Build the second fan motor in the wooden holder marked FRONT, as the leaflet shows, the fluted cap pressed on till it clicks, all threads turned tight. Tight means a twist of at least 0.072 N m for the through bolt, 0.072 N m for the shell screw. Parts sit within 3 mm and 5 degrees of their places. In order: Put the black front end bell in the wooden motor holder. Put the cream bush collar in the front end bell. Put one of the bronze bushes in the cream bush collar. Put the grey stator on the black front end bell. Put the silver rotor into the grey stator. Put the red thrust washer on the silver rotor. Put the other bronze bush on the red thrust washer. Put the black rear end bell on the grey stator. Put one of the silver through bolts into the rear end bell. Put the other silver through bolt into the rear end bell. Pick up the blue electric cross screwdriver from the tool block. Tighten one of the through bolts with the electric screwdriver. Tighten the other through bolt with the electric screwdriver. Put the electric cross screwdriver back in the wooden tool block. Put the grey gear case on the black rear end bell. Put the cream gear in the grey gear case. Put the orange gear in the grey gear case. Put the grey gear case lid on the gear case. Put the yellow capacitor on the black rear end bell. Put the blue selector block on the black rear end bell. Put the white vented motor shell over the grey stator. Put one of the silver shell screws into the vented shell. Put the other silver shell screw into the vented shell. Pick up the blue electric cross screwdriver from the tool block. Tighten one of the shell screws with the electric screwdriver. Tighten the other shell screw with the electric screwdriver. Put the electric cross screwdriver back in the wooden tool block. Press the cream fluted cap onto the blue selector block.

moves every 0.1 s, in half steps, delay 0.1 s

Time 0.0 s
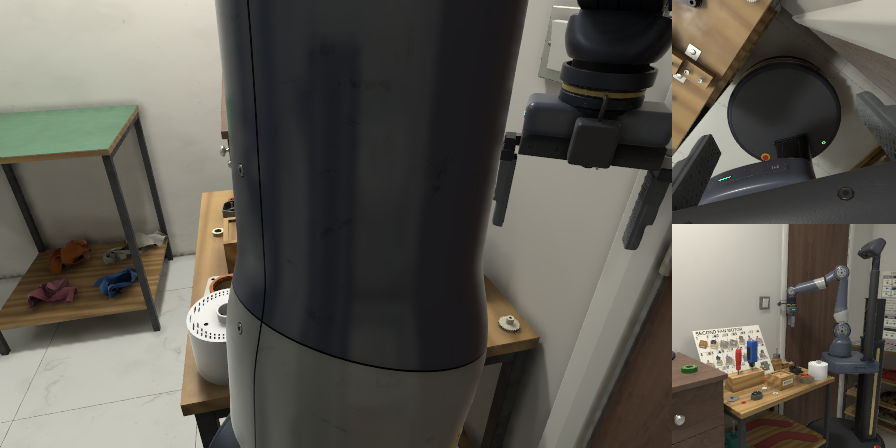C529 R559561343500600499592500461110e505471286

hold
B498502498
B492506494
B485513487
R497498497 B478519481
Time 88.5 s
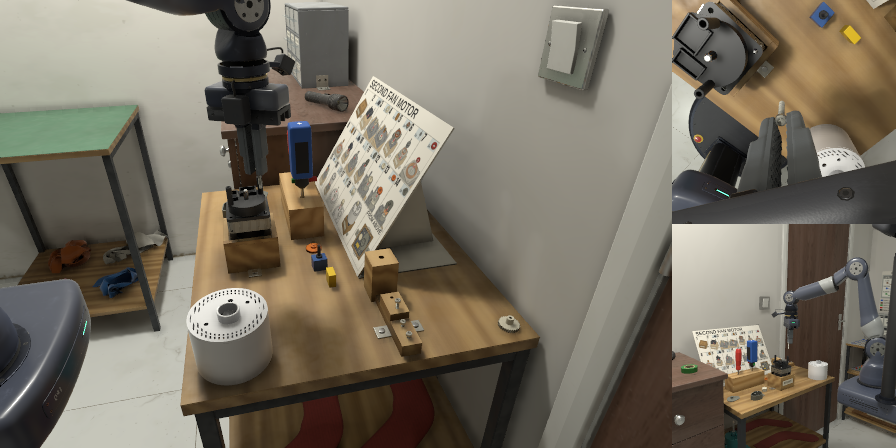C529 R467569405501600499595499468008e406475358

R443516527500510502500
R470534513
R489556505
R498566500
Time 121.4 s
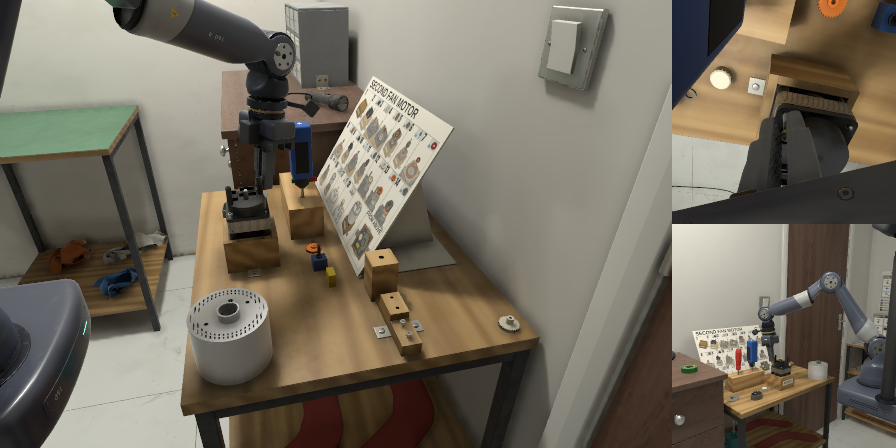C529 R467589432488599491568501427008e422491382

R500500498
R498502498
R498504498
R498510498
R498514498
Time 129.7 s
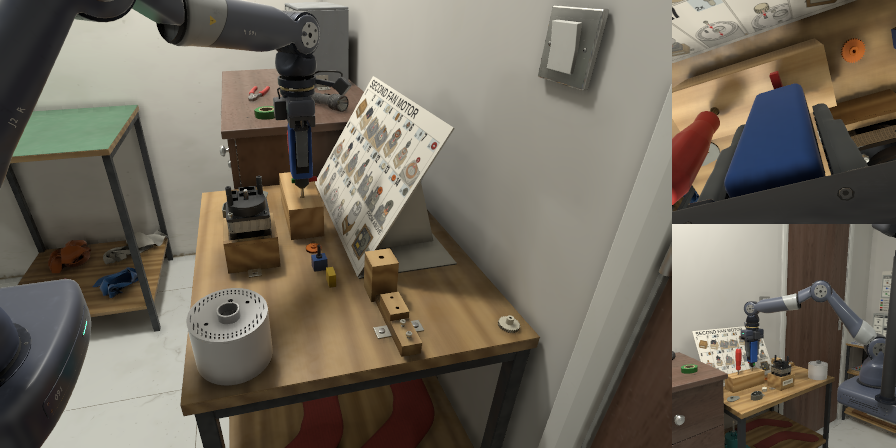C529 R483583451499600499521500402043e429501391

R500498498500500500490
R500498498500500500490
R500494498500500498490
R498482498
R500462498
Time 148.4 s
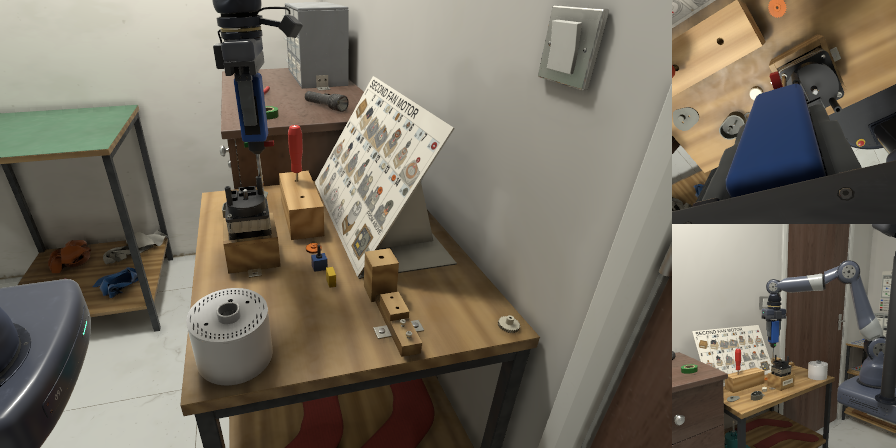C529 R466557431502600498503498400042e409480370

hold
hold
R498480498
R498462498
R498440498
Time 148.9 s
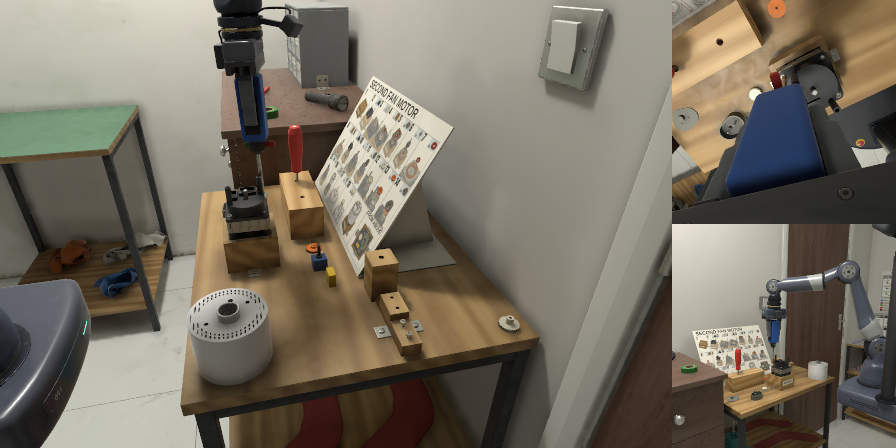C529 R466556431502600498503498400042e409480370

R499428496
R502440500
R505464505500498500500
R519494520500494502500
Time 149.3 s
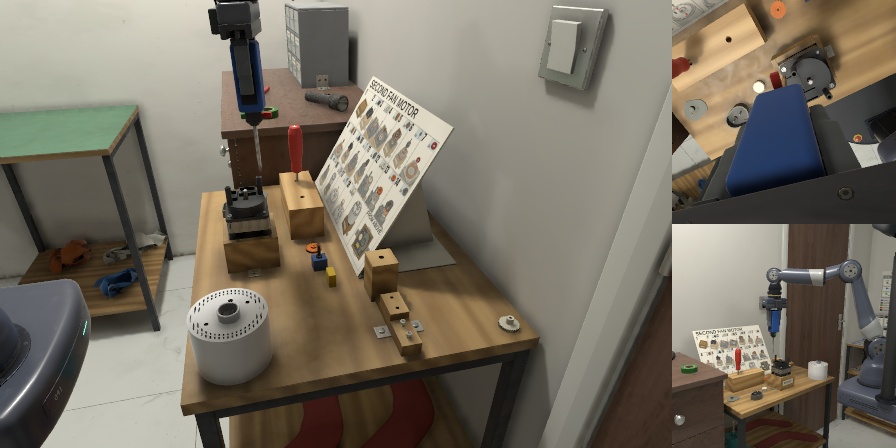C529 R466543431502600498503498400042e408479369

R533518538502492502500
R549544553500488500500
R557560563500482500500
R555570561502482502500
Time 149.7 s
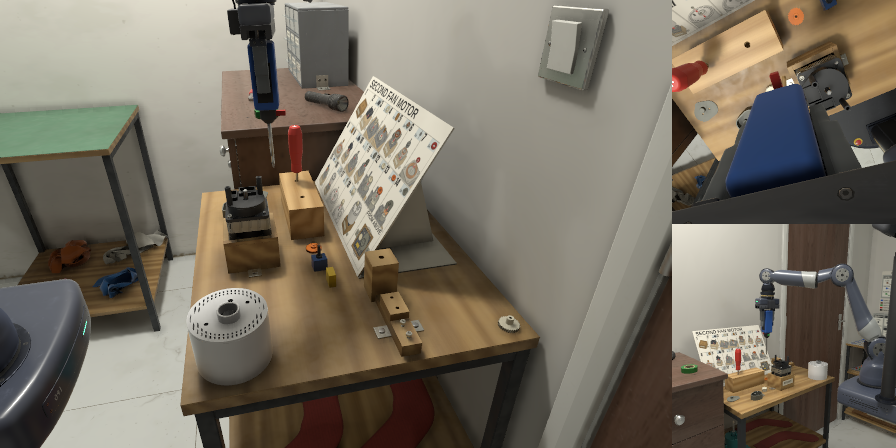C529 R473547439502600499509498400042e415485377

R546570549502484502500
R529556528502488500500
R513540513
R502518502
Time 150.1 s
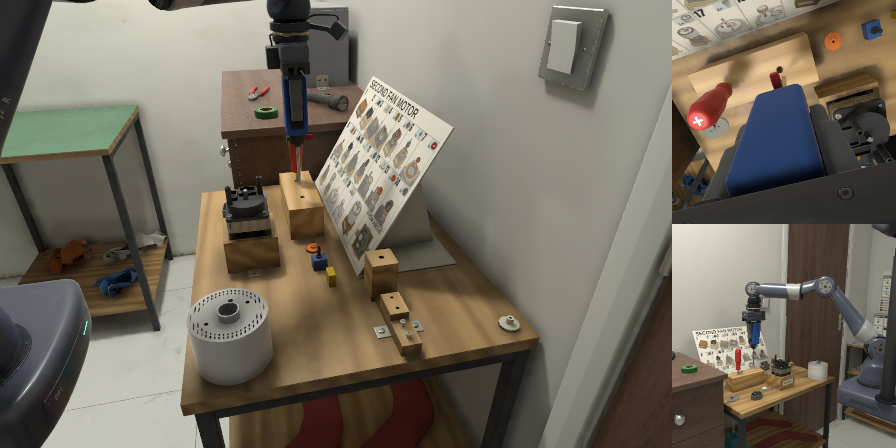C529 R483562450500600499521499402042e426497388

hold
R498496498
hold
hold
hold
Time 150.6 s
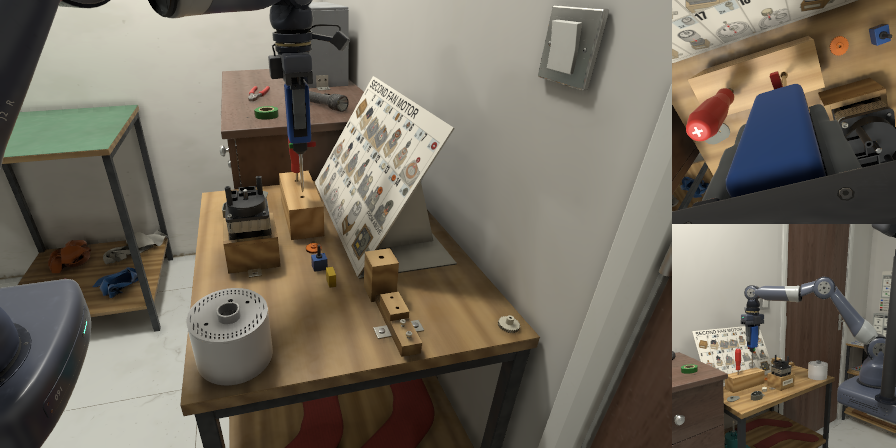C529 R483565451501600499521499402042e426497388

R499504496
R499514496
R499522496
R497528497
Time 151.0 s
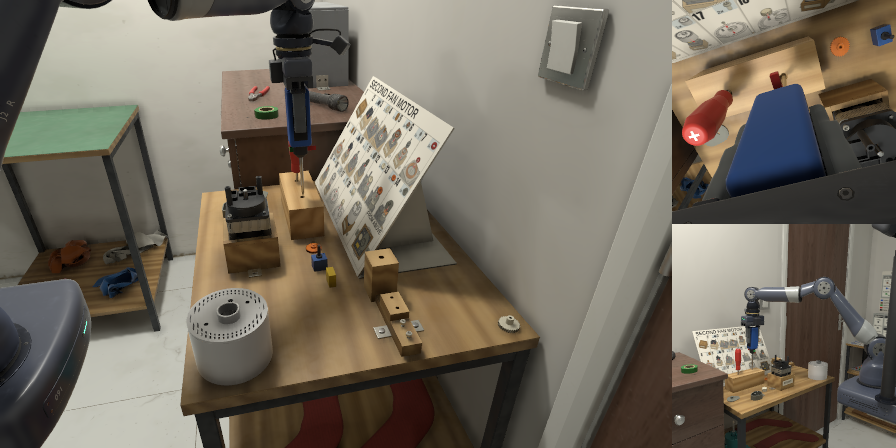C529 R483567451501600500521499402042e426497388

R497536497
R499542496
R500544498
R502540498
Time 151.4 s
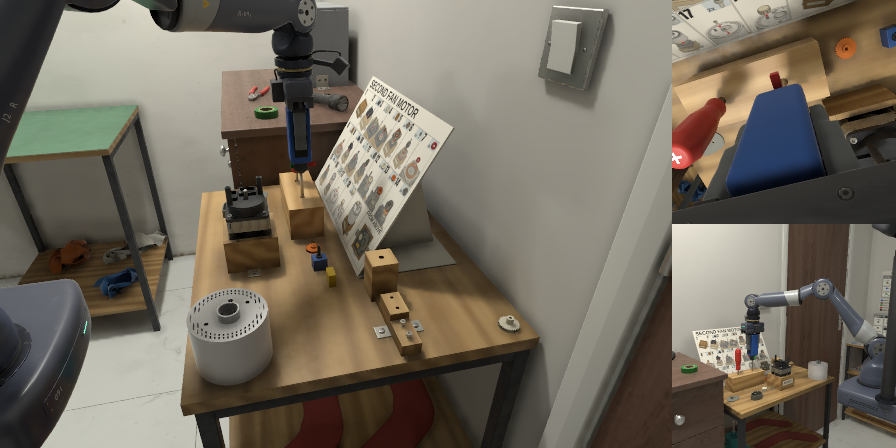C529 R483576450500600500521500402042e427498389

R500530498
R500520498
R499508496
hold
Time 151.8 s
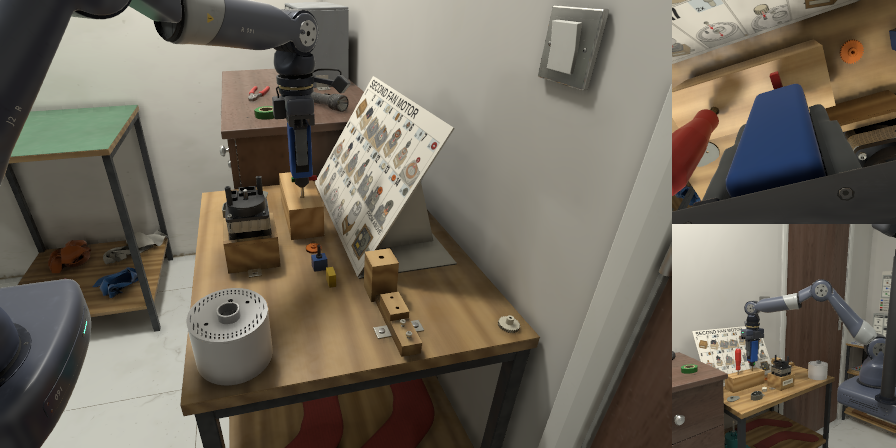C529 R483583451500600500521499402042e428500390

hold
hold
hold
R500496498500500498519
hold
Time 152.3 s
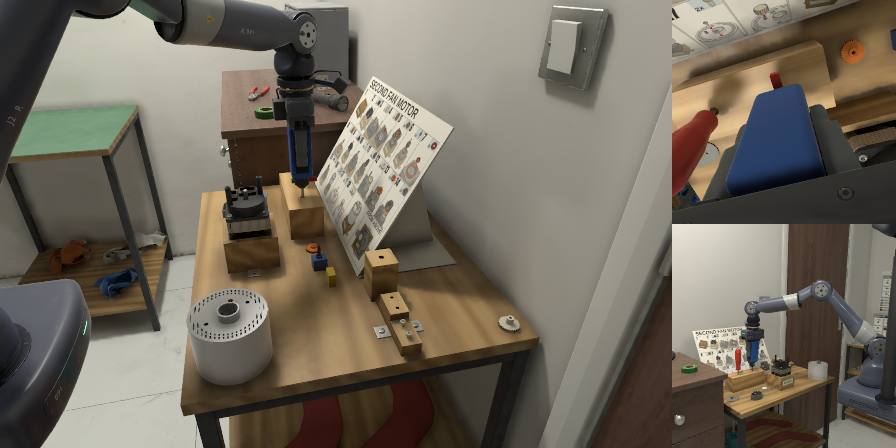C529 R483583450500600500521500402042e428500390

hold
hold
hold
hold
hold
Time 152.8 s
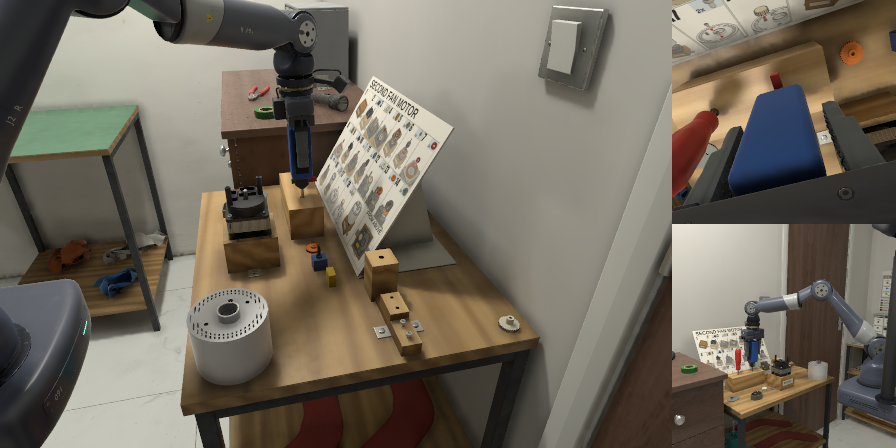C529 R483583450501600500521499402061e428500390

hold
R497492497
R497478497
R500454498
R500428498
R497418497
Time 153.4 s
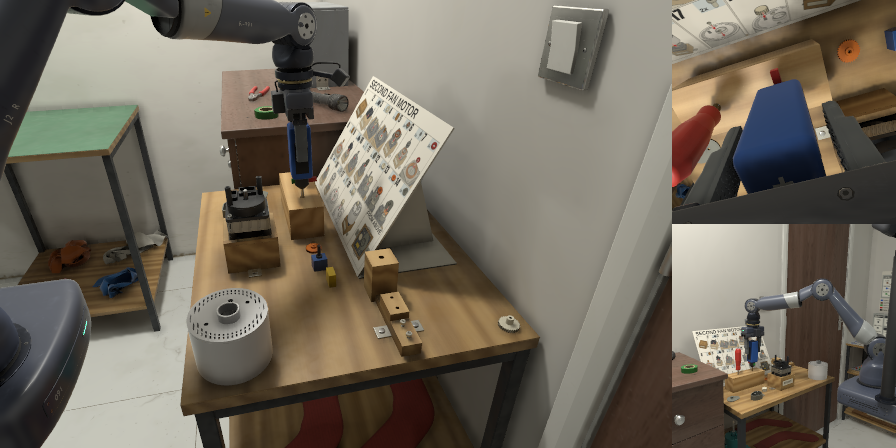C529 R483580450501600499521499402061e427499390

R497424497500498500500
R490444500500494502500
R477462505500486500500
R452478513500472500500
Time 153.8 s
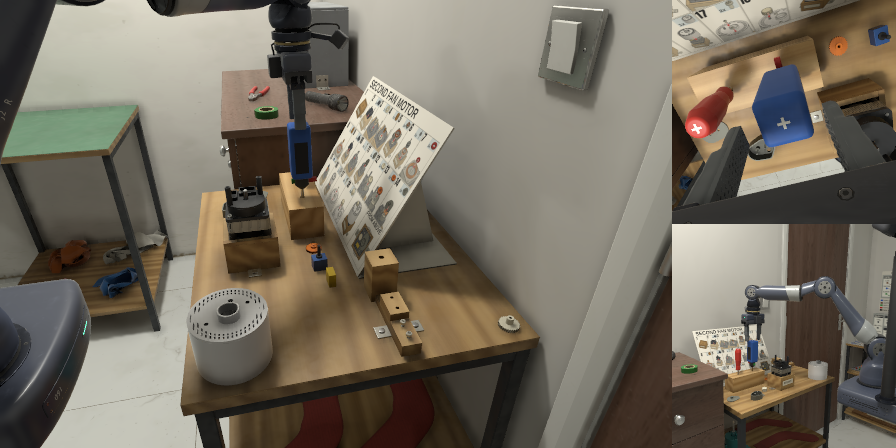C529 R483563451501600500523500403061e425497388

R421490522500452500500
R402504528500434500500
R394512530500418500500
R402528528500412500500
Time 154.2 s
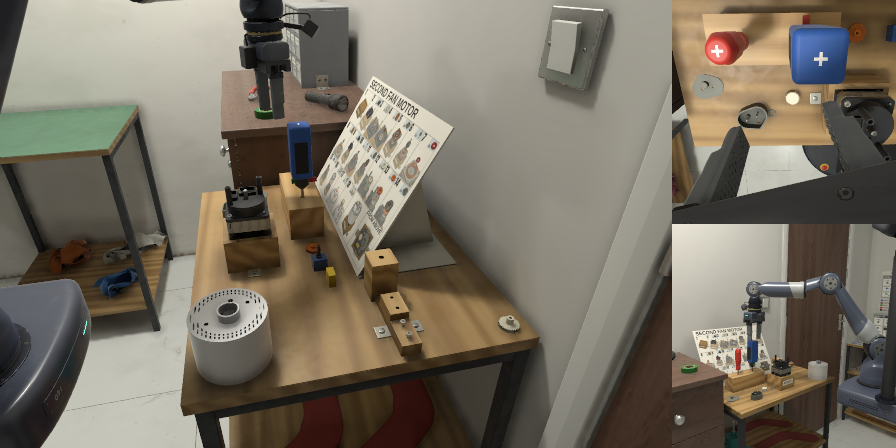C529 R468561456501600500554499416061e417492388

R415546523500410500500
R431566520500410500500
R446580514500412500500
R459592511500410500500
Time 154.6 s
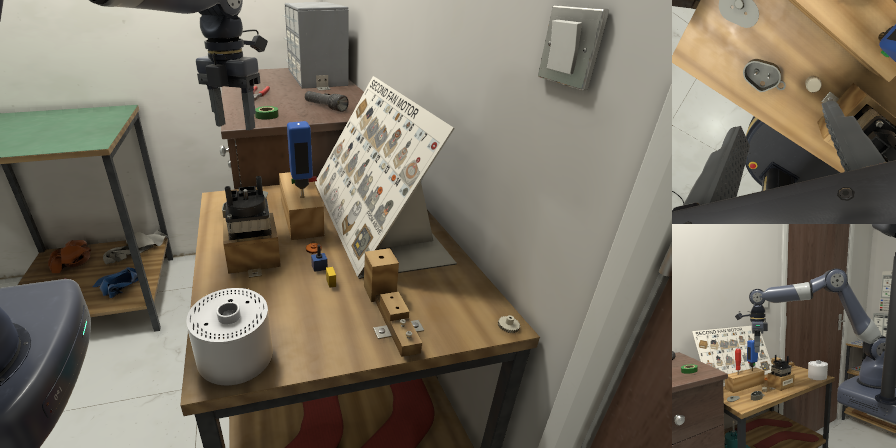C529 R449571461501600500595499468061e409490389

R473600508500412500500
R480604504500418500500
R488602501500430500500
R494584499500448500500
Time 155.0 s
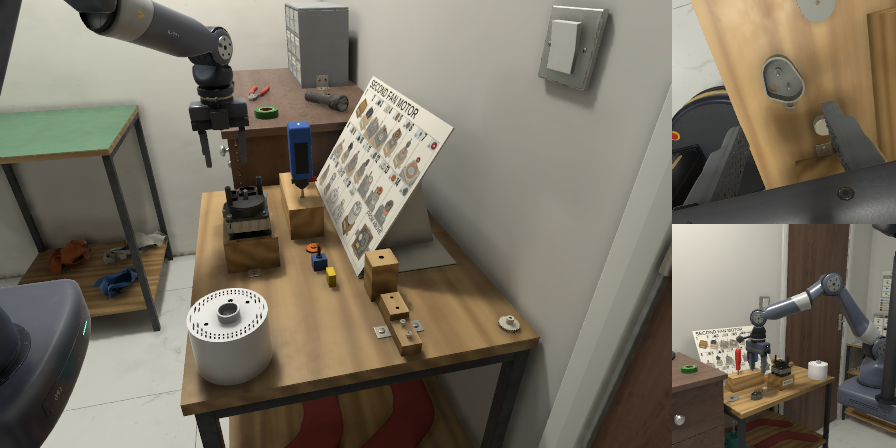C529 R442593464501600499594500533061e409495396

R498558500502468500500
R500532498502484500500
hold
hold
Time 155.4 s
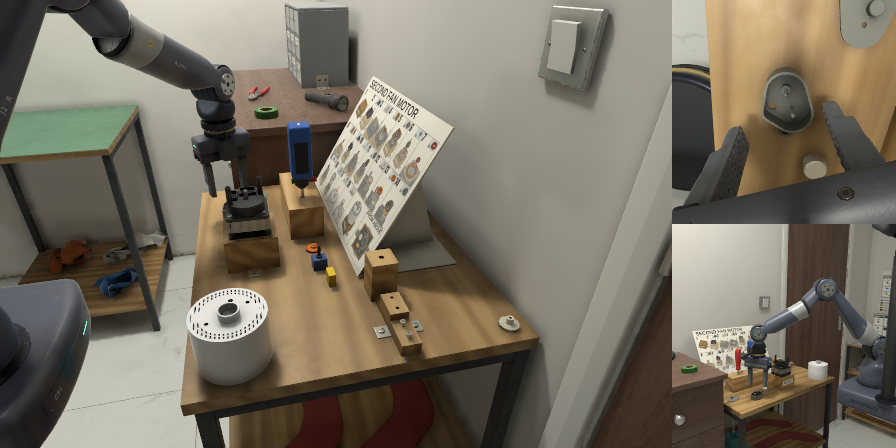C529 R442607464500600500582500558061e411500401

hold
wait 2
R500498500
hold
hold
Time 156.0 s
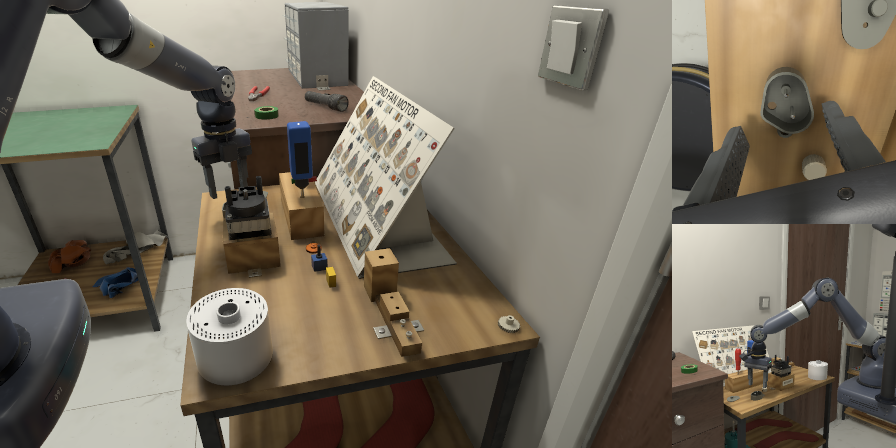C529 R442607464501600500582500558061e411500401

hold
R502510498
R502524498
R502538498
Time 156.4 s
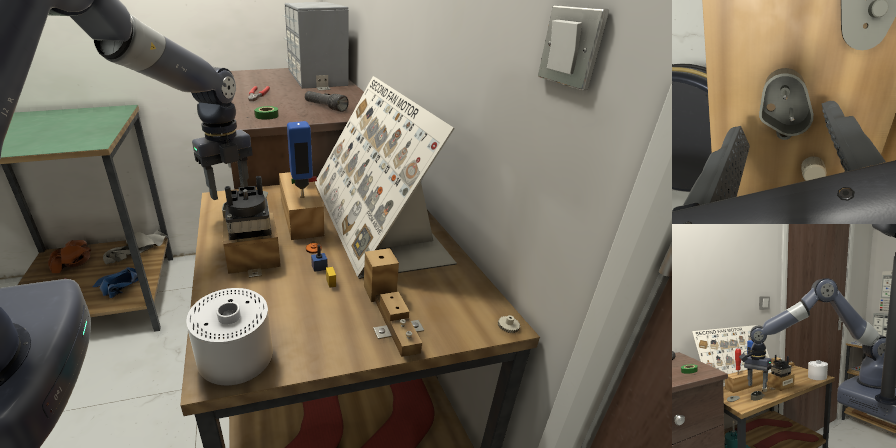C529 R442608464500600500582500558061e411500401

R501546496
R501540496
R500526498
R500512498
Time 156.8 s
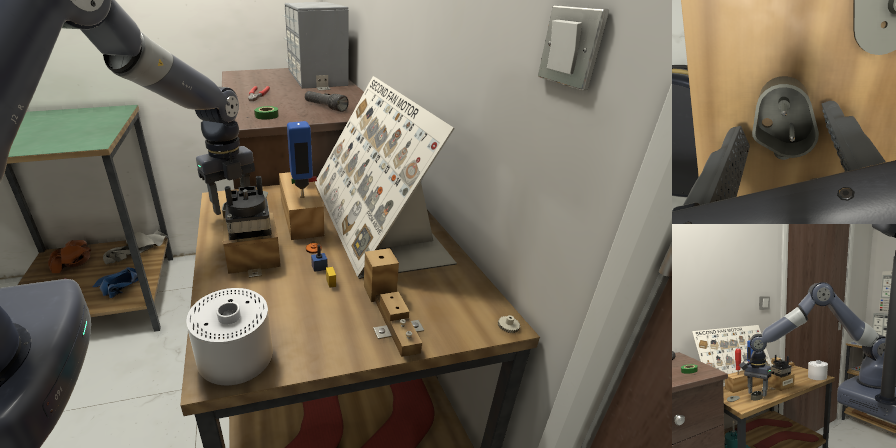C529 R442617464500600500582500558061e413504404

hold
hold
hold
R500500498500500500476
hold
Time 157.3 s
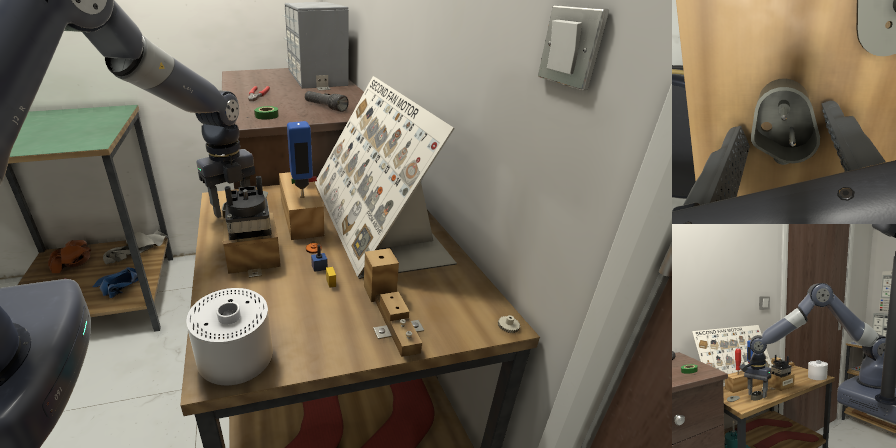C529 R442618464500600500582500558061e414505405

hold
hold
hold
hold
R500490498500502500500
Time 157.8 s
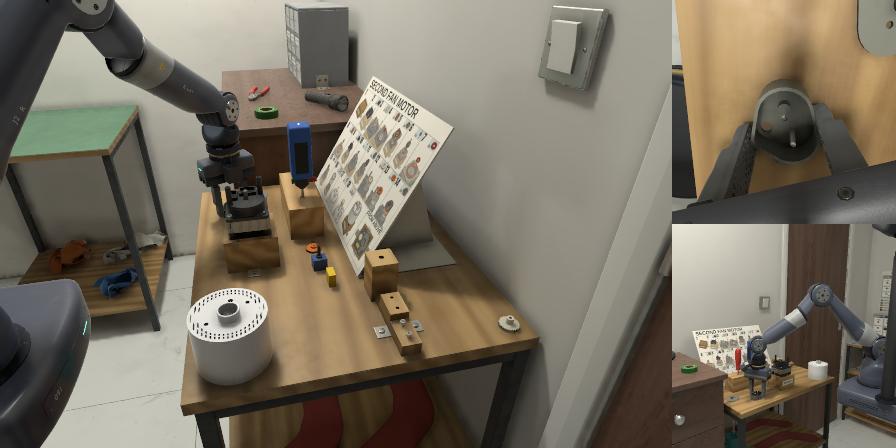C529 R442619464500600500582500558047e414505405

R500476498
R499452496500510500500
R501424494500526500500
R506404482500546500500
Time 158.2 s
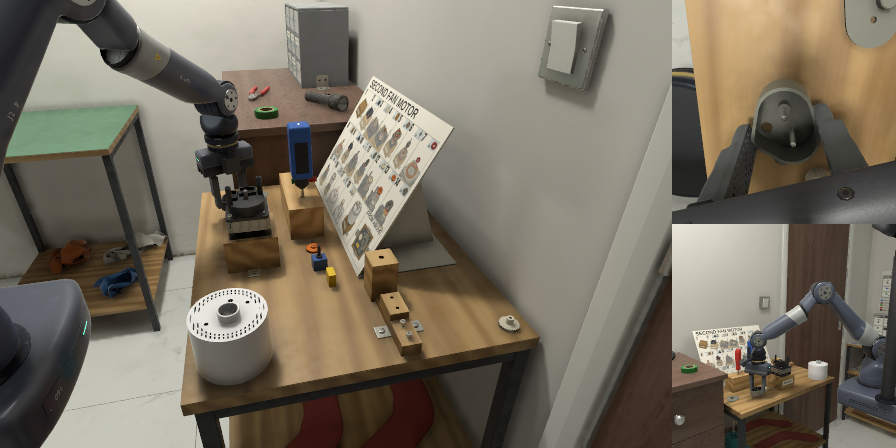C529 R442611463500600500585500552047e413503403

R515390466500566500500
R523396448500578500500
R530406432500586500500
R537424418500588502500
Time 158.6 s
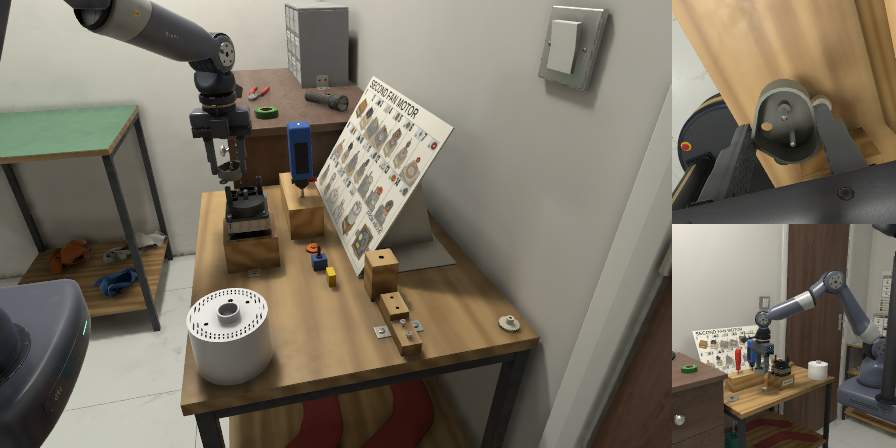C529 R446589455501600500600499503047e410491391

R542440406498588502500
R547452397498586500500
R548462395500580500500
R544474402500566500500
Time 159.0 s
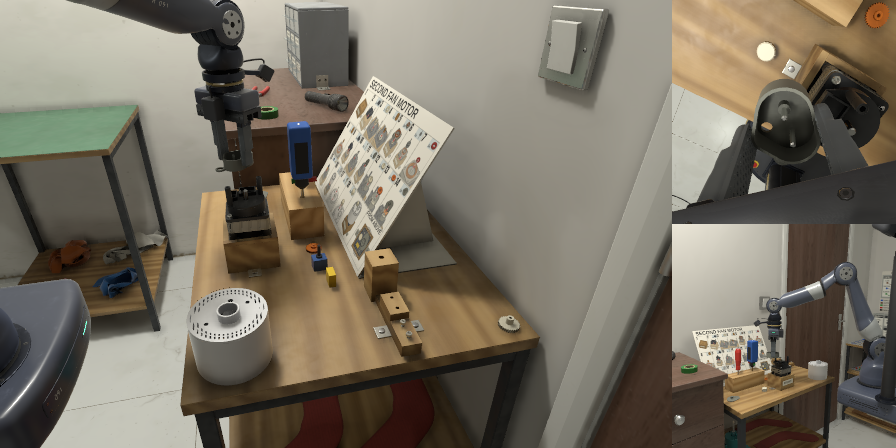C529 R455577435501600500581499442047e409482376

R535488420498546500500
R527502445498528498500
R515514468500516498500
R505516487500508500500
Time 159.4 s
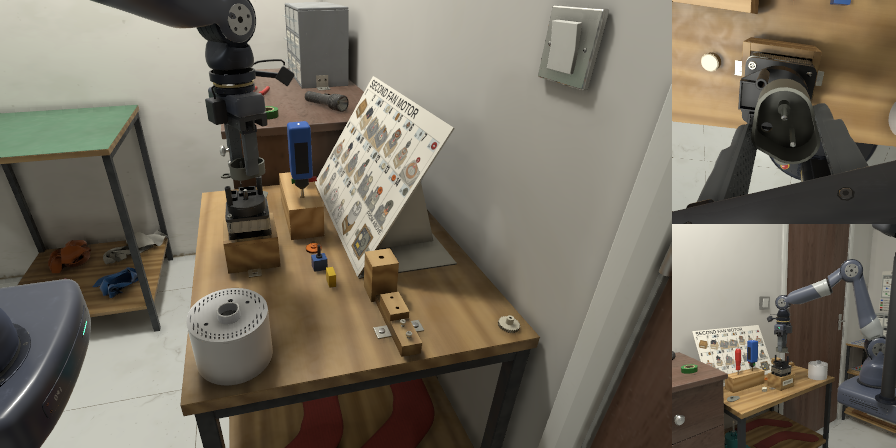C529 R462575420501600499559499419047e408478366

hold
hold
R500498498
hold
R500500498501500496500
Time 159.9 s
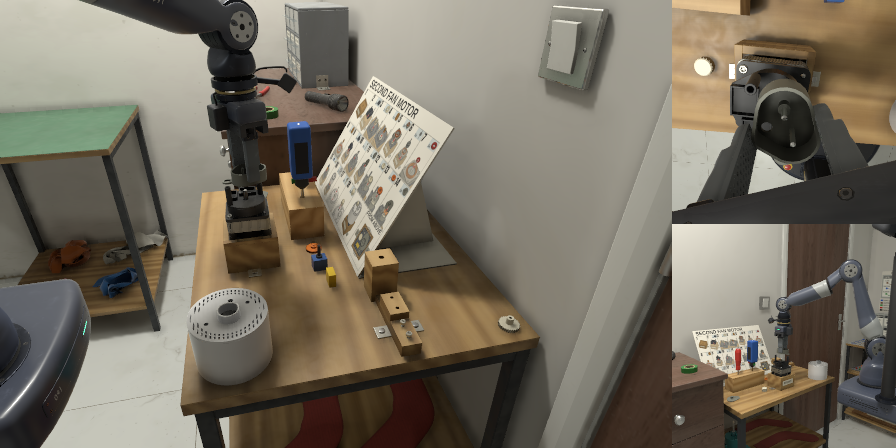C529 R463577419500600499558499418047e409478366

R495500497503502487500
R493500495504504481500
R495498497503502485500
R500500498
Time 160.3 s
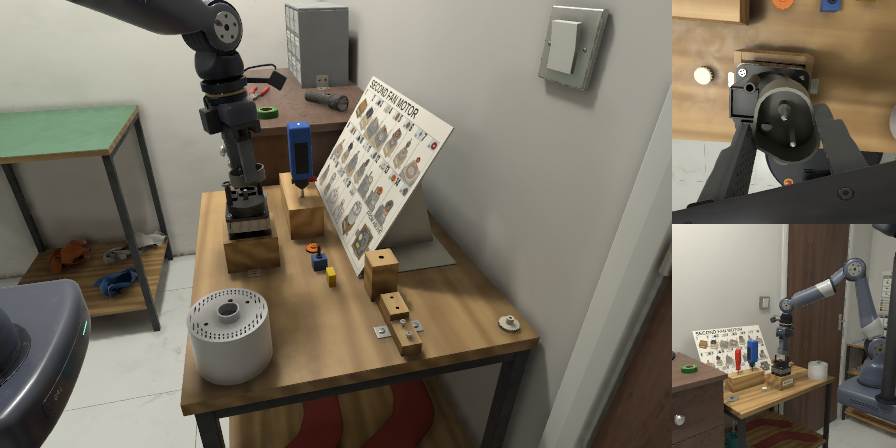C529 R462577419510599501556495417047e406477364

R500502498
R500504498
hold
R500502498
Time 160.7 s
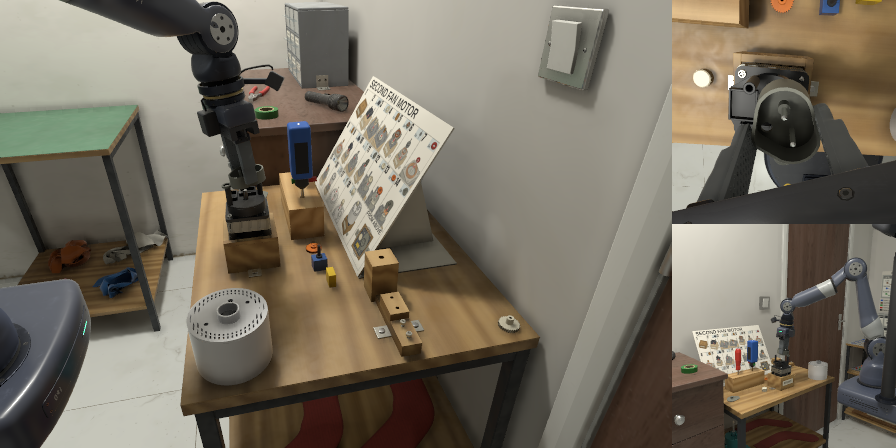C529 R462578419511599501556495417047e405477364

hold
R502500498
R504498499
hold
